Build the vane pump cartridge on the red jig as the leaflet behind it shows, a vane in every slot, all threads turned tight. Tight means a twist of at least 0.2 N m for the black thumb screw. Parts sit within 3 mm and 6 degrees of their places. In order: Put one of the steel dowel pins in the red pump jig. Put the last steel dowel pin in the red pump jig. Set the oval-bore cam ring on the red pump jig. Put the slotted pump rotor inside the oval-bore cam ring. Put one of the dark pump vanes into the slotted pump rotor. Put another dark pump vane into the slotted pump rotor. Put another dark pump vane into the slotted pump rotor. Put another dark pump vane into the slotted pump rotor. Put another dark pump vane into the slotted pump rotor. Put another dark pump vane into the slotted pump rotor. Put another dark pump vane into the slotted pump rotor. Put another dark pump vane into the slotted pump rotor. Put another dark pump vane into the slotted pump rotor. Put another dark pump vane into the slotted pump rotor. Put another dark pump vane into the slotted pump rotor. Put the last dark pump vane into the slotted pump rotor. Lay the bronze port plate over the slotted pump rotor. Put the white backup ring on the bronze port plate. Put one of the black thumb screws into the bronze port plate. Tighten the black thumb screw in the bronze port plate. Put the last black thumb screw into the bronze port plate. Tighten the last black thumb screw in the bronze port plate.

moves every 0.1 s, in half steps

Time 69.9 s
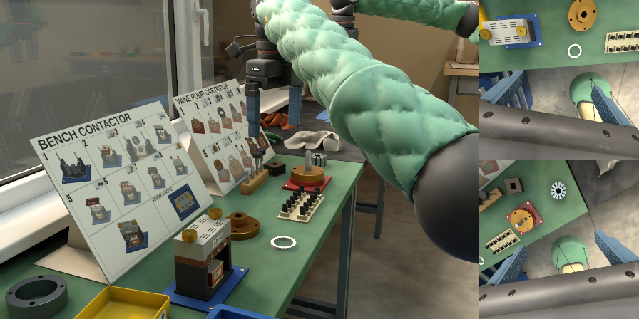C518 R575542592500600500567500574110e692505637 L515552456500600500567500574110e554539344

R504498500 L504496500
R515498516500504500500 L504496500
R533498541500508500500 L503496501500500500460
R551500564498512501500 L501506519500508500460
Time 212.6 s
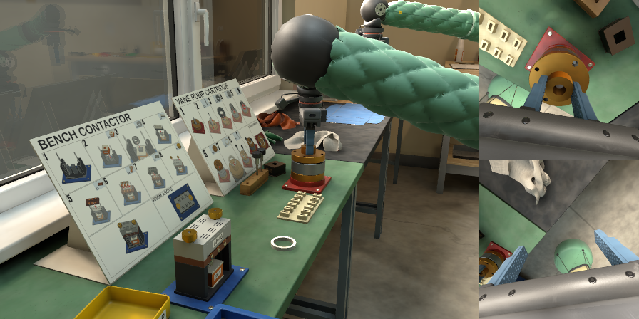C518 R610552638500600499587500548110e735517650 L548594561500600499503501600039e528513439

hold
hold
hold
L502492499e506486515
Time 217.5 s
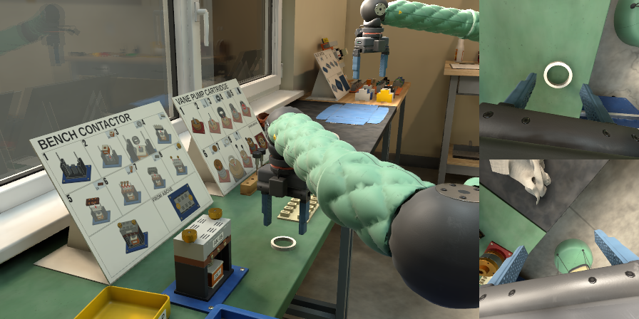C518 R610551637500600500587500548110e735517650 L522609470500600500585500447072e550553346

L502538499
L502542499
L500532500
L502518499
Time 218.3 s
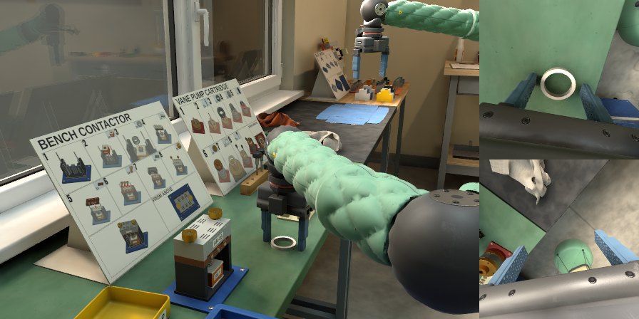C518 R610551637500600500587500548110e735517650 L522618469500600500585500447072e550554346

L503496501
hold
hold
L502496499500500500493
L502496499500500500504
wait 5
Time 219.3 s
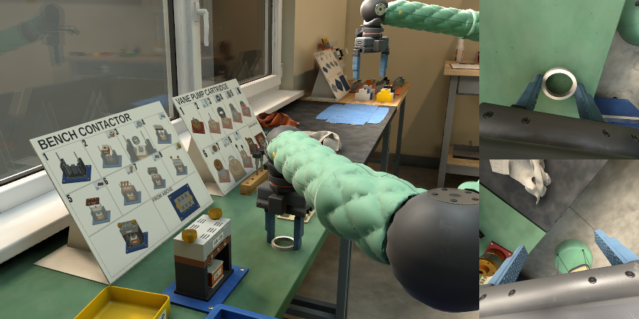C518 R610551637500600500587500548110e735517650 L522618469500600500585500447052e550554347

L507472517
L513446538
L522438567
L529440590e447438588
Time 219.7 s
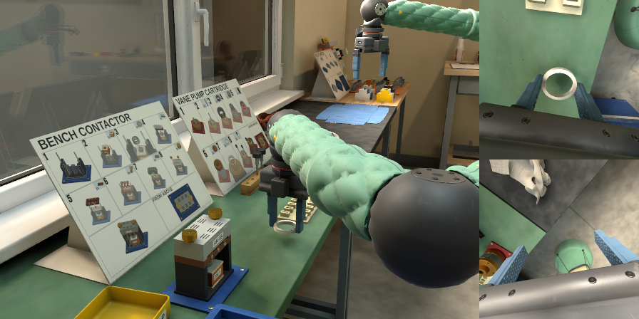C518 R610551637500600500588500548110e735517650 L524610478500600500585500447052e545549354

L532446601e446432601
L533452603e451434604
L533456605e455438608
L534456607e460442615
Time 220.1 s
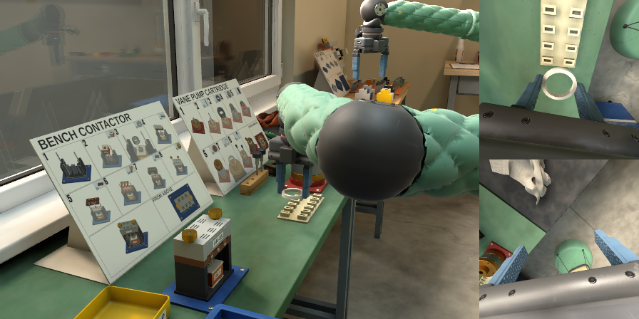C518 R610551637500600500587500548110e735517650 L531600500500600499585500447052e535534375

L535460609e465446617
L534462607e471450617
L535464609e475454622
L535466611e482456621
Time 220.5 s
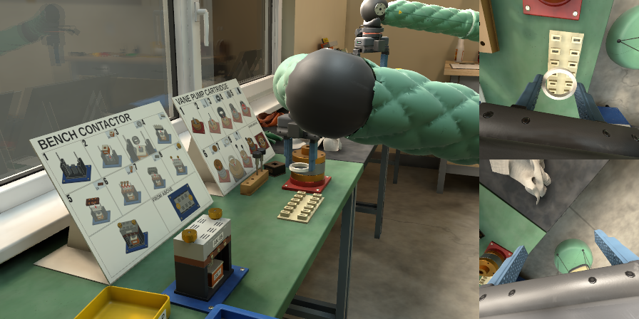C518 R610551637500600500587500548110e735517650 L538592524500600499585499447052e529522399

L535470609e487464624
L535474609503500501500e492472621
L535480609e497476622
L532488601e500486618
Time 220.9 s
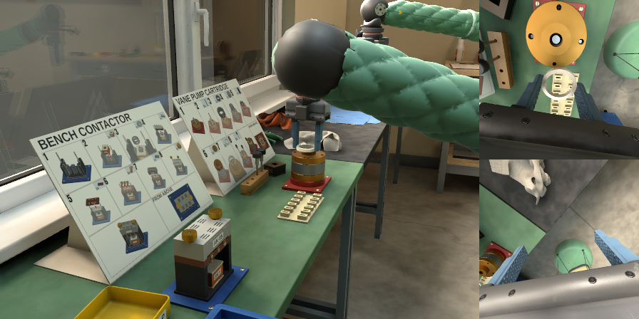C518 R610552638500600499587500548110e735517650 L545587549500600500585500447052e528514425

L524500577e501496594
L516512550
L506510521
L503502503
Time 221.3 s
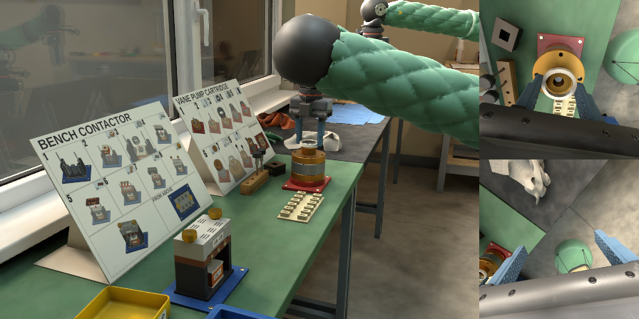C518 R610552638500600499587500548110e735517650 L549588562500600500585500447052e528513438

hold
hold
hold
hold
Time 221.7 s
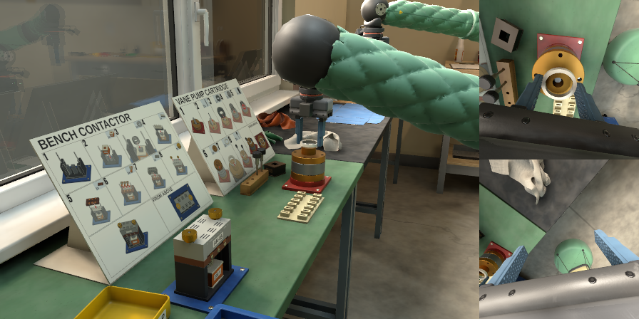C518 R611551638500600499588500548110e735517650 L549588562500600500585500447052e528513438

L499498496
L496498495
L499498496
hold
hold
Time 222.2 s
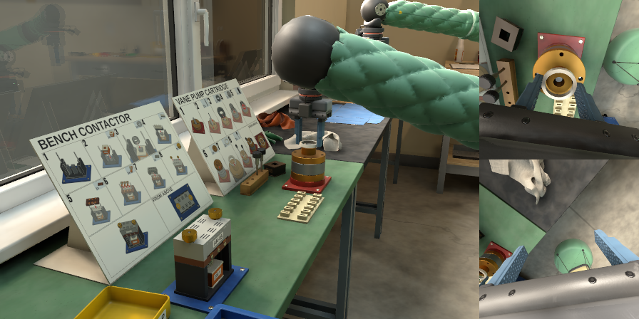C518 R610551638500600499587500548110e735517650 L548589561500600500585500447052e528514438

hold
L499498498
L499500498
L501504497
L501506497
L501506497
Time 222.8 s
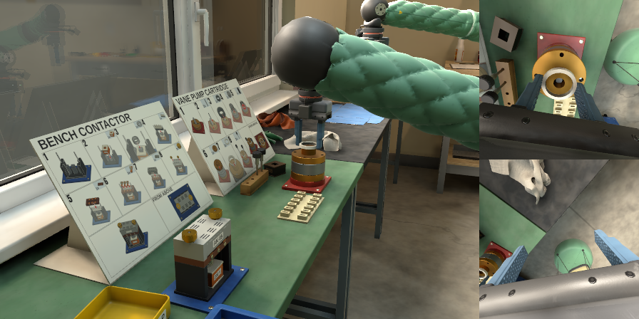C518 R610551638500600499587500548110e735517650 L548590561500600500585500447052e528514438

L501506497
L501508497
L499508498
L499506498
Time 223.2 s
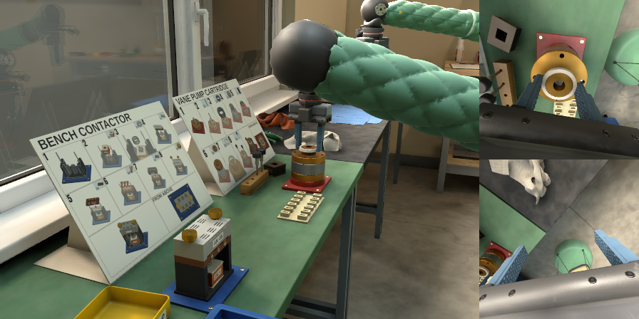C518 R610551638500600499587500548110e735517650 L548592561500600500585500447052e528515438

L501506497
L501508497
L502508499
L502504499
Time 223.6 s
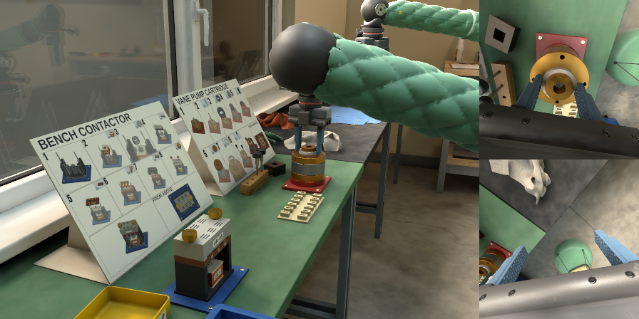C518 R610551638500600499587500548110e735517650 L548594561500600500585500447052e527517438

L501500497
hold
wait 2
L501498497500500500514
hold
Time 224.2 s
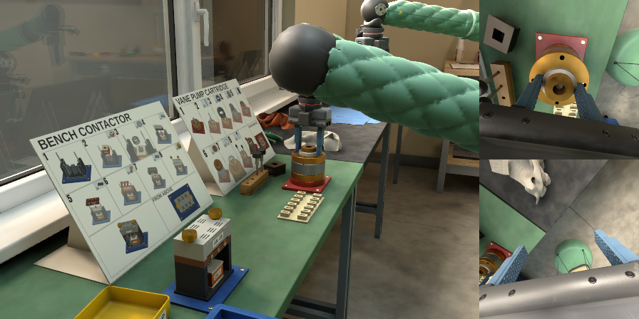C518 R610551638500600499587500548110e735517650 L548595561500600500585500447052e527517438

hold
hold
L499484498e503496512
L499462498e506486509
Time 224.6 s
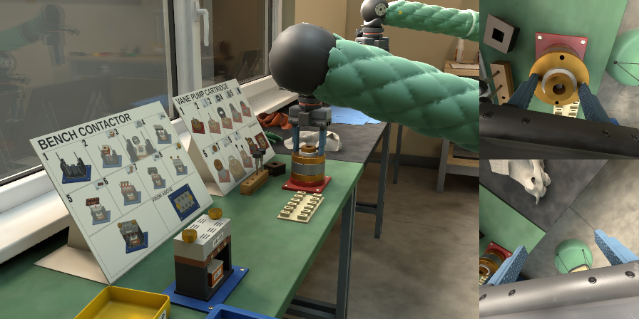C518 R610552638500600499587500548110e735517650 L548594561500600500585500447066e527516438

L488452503500500500480
L463460510500496500500
L436476517500492500500
L412488522500490500500e498512527
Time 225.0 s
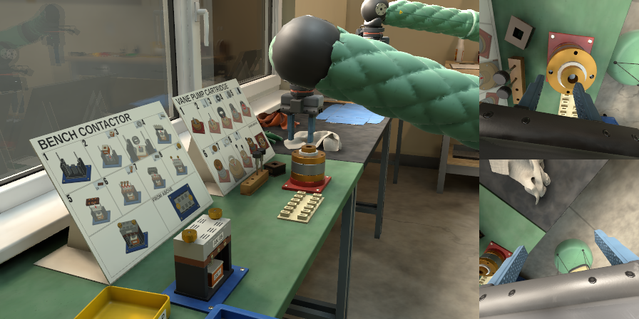C518 R611551638500600499587501548110e735517650 L540586564500600500586500450046e528514439

L400498525500488500500e496516534
L401506527501488502500e496520538
L418512522501490502500e496522538
L445518513501494502500
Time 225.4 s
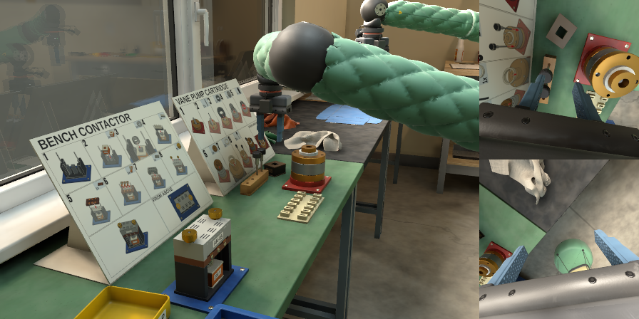C518 R610552638500600499587500548110e735517650 L520587570500600500590499457046e528517444

L470514506501496502500
L489506500
hold
hold
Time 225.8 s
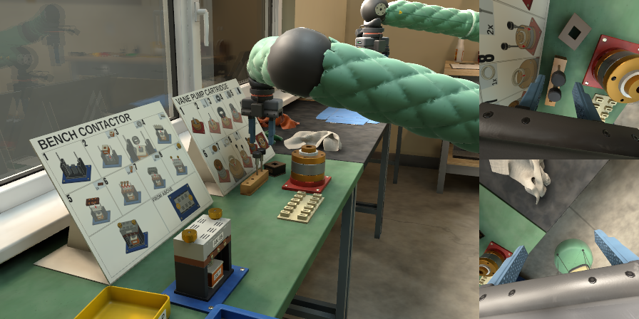C518 R610551638500600499587500548110e735517650 L515590571500600500591500459046e527518445

hold
hold
L500512496
L500528494
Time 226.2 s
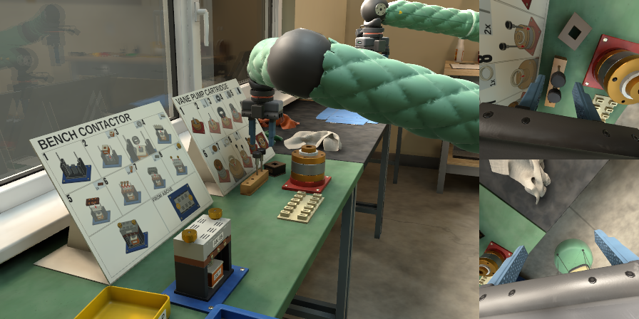C518 R610551638500600499587500548110e735517650 L515592570500600500591500459046e527519445

L498532494
L499522496
L501510497
Le500504517
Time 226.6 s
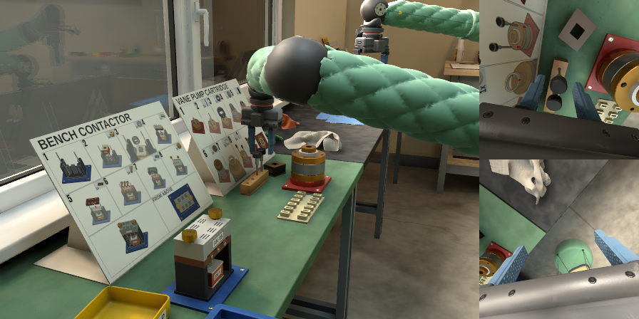C518 R610552638500600499587500548110e735517650 L515597570500600500591500459046e526522445

hold
L501496497500500500460
L499498498500500500460
L499496498500500500460
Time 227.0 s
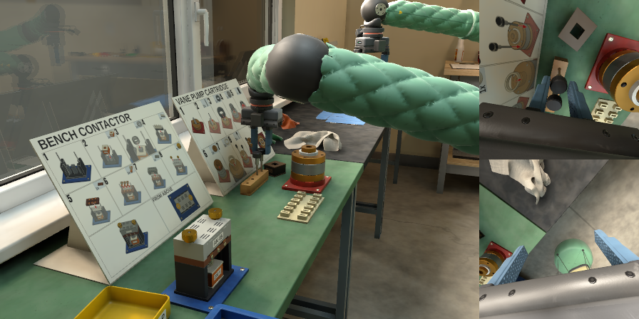C518 R610551638500600499587500548110e735517650 L515597570500600500591500459025e526521445

L502496499500500500471
hold
hold
hold
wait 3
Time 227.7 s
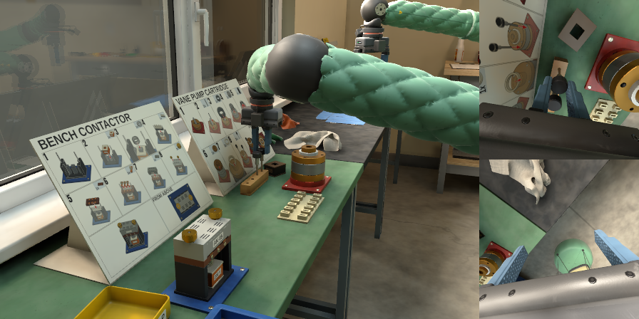C518 R610551638500600499587500548110e735517650 L515597570500600500591500459024e526521445

L501468497
L503440497500496500500
L512432491500470500500e509474507
L523438487500440500500e512466504
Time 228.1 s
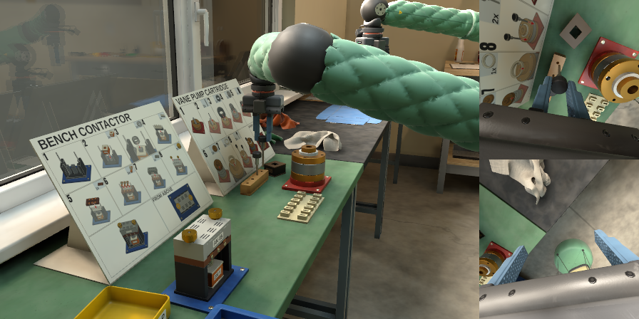C518 R610551638500600499587500548110e735517650 L517586569500600500596500473024e528517443

L530448484500418500500e513464499
L534458482500404500500e514464499
L536466481500402500500e514466499
L535470480500400500500e514466499
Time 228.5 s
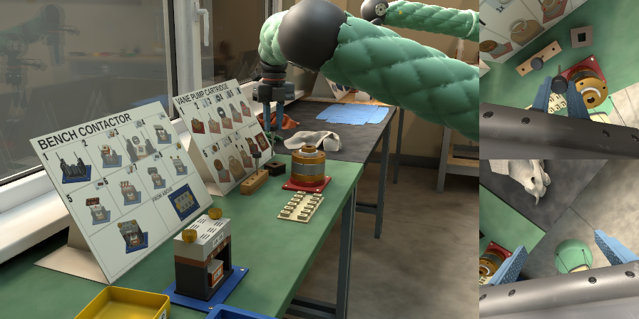C518 R610552638500600499587500548110e735517650 L524577566500600500591500542024e531507440

L535470480500400500500e514466499
L538472481502398499500e516466498
L536476481502400499500e517466500
L536478481500400500500e519464503
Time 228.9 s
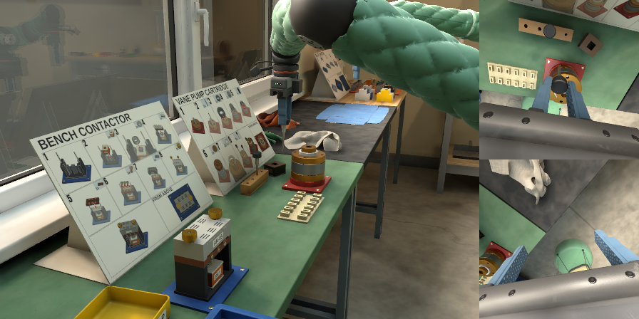C518 R610551638500600499587500548110e735517650 L532572562500600500536500593024e535498436

L535480480500400500500e521462504
L535484480499400498500e523460504
L535486480500400500500e523462504
L534492482500402500500e519468505
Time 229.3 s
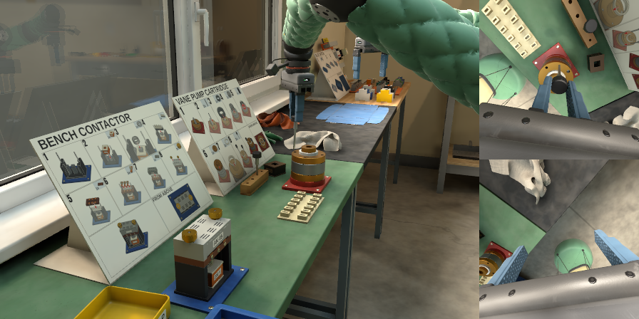C518 R610551638500600499587500548110e735517650 L539570558500600500462500592024e541487434

L528504484500422500500e500500504
L519512488500442500500e479532502
L510510492500470500500e481532506
hold
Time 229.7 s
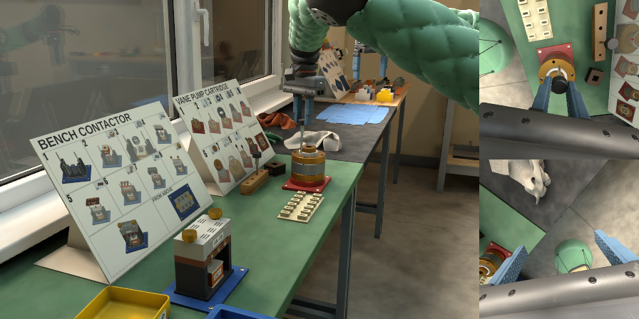C518 R610552638500600499587500548110e735517650 L543572556500600500432500573024e540489432

hold
L501494497502500499500
L501496497
L501498497500500500500
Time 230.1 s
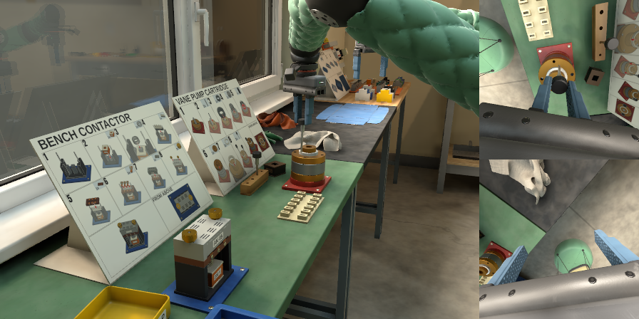C518 R611551638500600499587500548110e735517650 L543572556500600500432500573024e540489431

L504500494
L505500491
L506500489
L508500488
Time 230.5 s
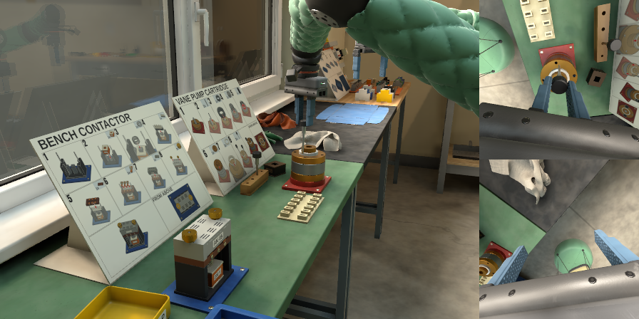C518 R610552638500600499587500548110e735517650 L544572554500600500432500573024e540489431

L508500488
L506500489
L505502491
L502504495
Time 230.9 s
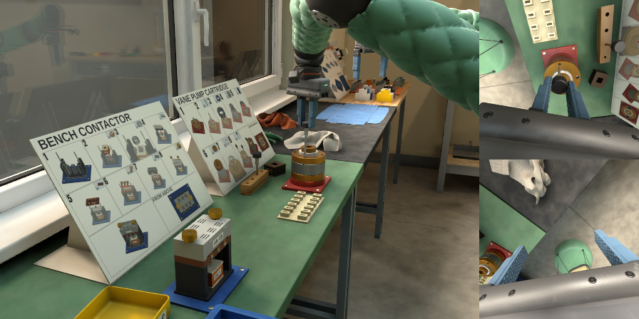C518 R610551638500600499587500548110e735517650 L545573553500600500432500573024e540489429

L501506497
L502506499
L501504497
L501504497
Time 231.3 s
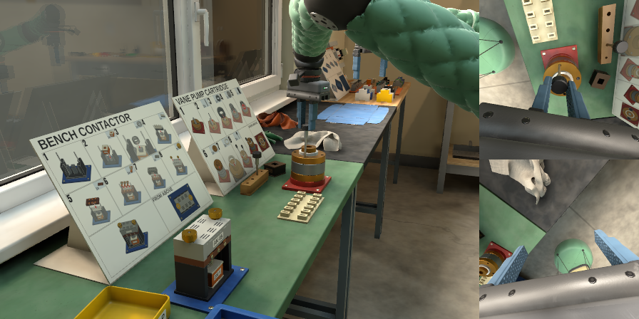C518 R610552638500600499587500548110e735517650 L545575553500600500432500573024e539490429

L501506497
L499508498
L499508496
L499506496
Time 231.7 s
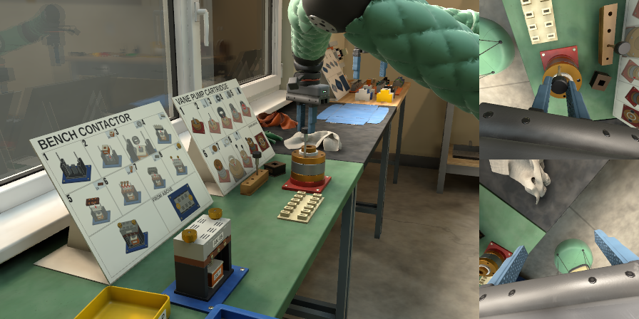C518 R610551638500600499587500548110e735517650 L545577553500600500432500573024e539491429

L501506497
L501508497
L499508498
L499508496e496506517
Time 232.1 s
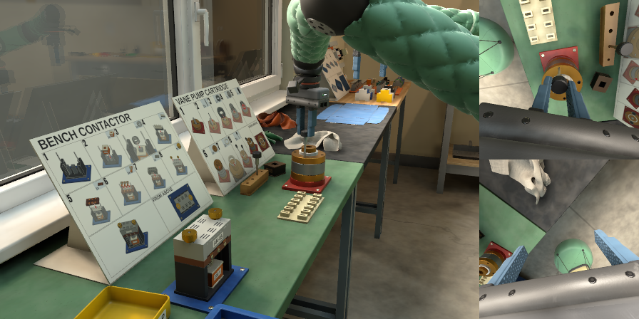C518 R610551638500600499587500548110e735517650 L544579553500600500432500573024e538492430

L500508496e498504516
L500506496
L499508496
L499508496
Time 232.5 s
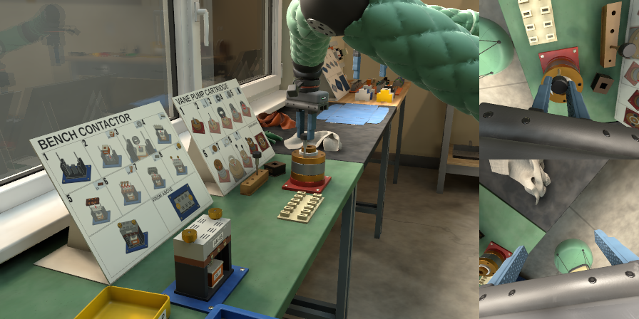C518 R611551638500600499587500548110e735517650 L544582553500600500432500573024e538492430

L499508496
L499508496e485524512
L500508496e481534512
L500510496e483532511
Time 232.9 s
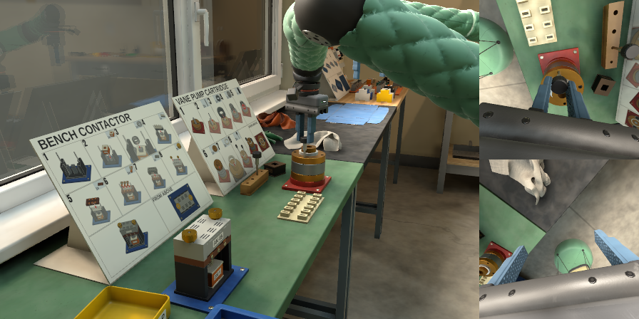C518 R610552638500600499587500548110e735517650 L544584552500600500432500573024e536496429

L501510497e488524513
L501508497
L501506497
L501508497
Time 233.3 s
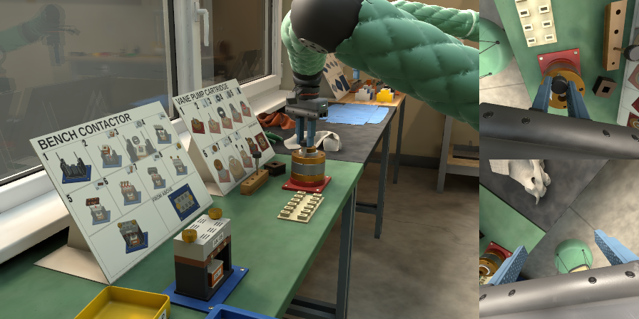C518 R610551638500600499587500548110e735517650 L544586552500600500432500573024e535499430

L501508497
L501508497
hold
hold
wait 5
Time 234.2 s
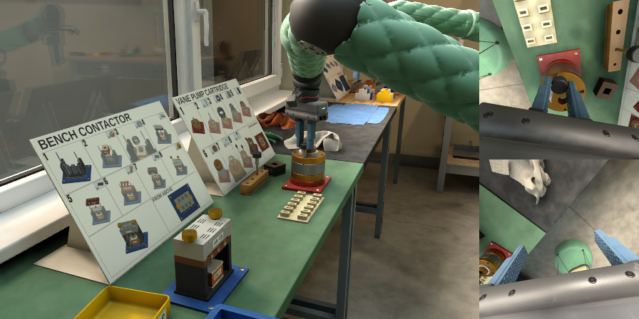C518 R610551638500600499587500548110e735517650 L544588552500600500432500573024e534499430

L501498497500546500500
L501498497500594500500e482538509
L501498497500612500500
L501498497500610500500e484536509
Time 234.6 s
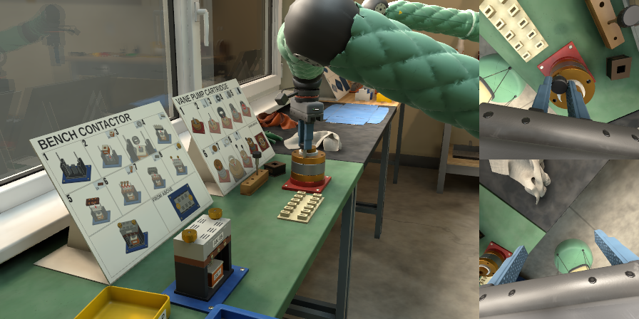C518 R610552638500600499587500548110e735517650 L544588552500600500480500598024e532505429

L500498500500610500500
L500498500500610500500e485534510
L500498500500610500500
L500498500500610500500e487532511
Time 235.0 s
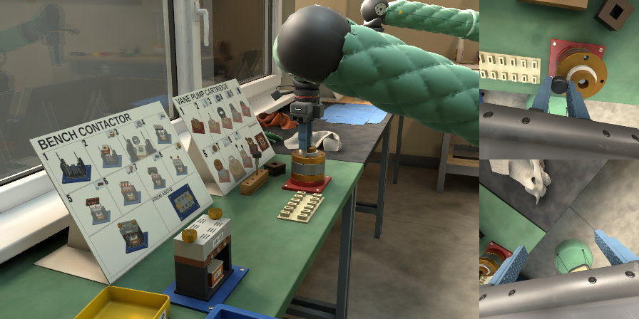C518 R610551637500600499587500548110e735517650 L544588552500600500559500581024e529511428

L500498500500610500500
L500498500500608500500e489528511
L502498499500608500500
L502498499500612500500e491526510
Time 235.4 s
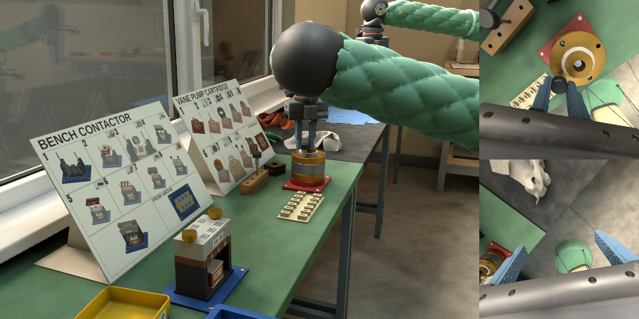C518 R610551638500600499587500548110e735517650 L544588552500600500600500510024e527517428

L502498499500610500500
L502498499500608500500e492526512
L502498499500612500500
L502498499500612500500e492526512
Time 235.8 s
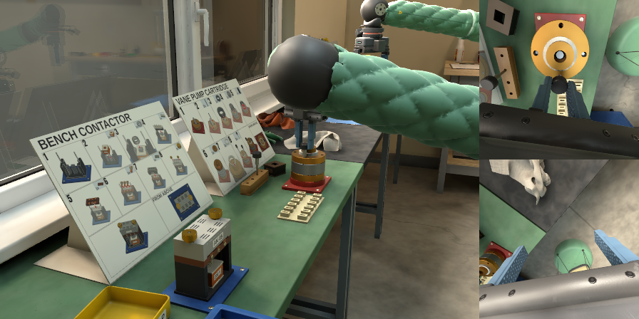C518 R610551638500600499587500548110e735517650 L544588552500600500574500433024e526521427

L502498499500610500500
L502498499500610500500e493522509
L502498499500610500500
L502498499500612500500e494524511
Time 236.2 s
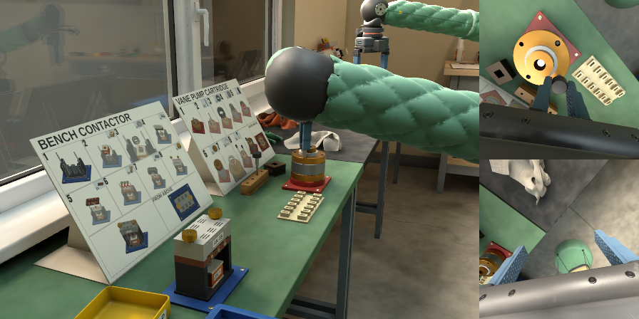C518 R610551638500600499587500548110e735517650 L544588552500600500499500400024e524526427

L502498499500610500500
L502498499500612500500e494522511
L502498499500608500500
L502498499500610500500e494522513
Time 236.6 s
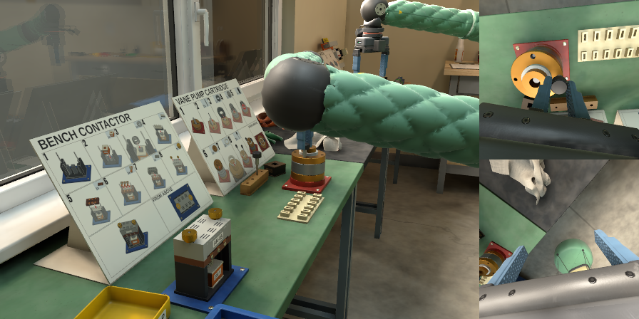C518 R610551637500600500587500548110e735517650 L544588552500600500426500433024e523530427

L501498497500610500500
L501498497500606500500e496518512
L501498497500564500500
L501498497500522500500
